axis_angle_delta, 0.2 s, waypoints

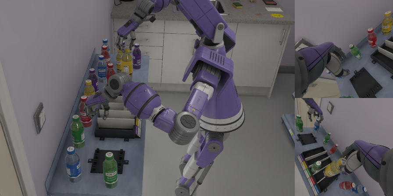R 414 4 367, 1 1 -100, 75 66 1, 24, tips 15 28 124, 24 66 125, 6 67 125, -10 42 56. L 422 399 245, 0 0 -100, -100 1 0, 39, tips 15 -20 124, 24 -73 125, 7 -74 125, -10 -40 66. Base. Camera 0 1376 1082, 18 -80 -58, -97 -23 3

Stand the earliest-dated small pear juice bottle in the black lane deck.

right position: -1.8 5.5 1.3; rotation: 0.07 -0.01 -1.00 7.4; gripper: 0.9; thumb: 0.2 2.1 -0.7; index: -0.1 -1.0 -0.3; middle: 0.0 -1.0 -0.4; ring: 0.0 -0.1 0.0
left position: 0.0 0.0 0.0; rotation: -0.83 -0.53 -0.18 0.1; gripper: 3.9; thumb: 0.0 0.1 0.0; index: 0.0 0.0 0.0; middle: 0.0 0.0 0.0; ring: 0.0 0.0 0.0
base: 0.0 0.0 0.0
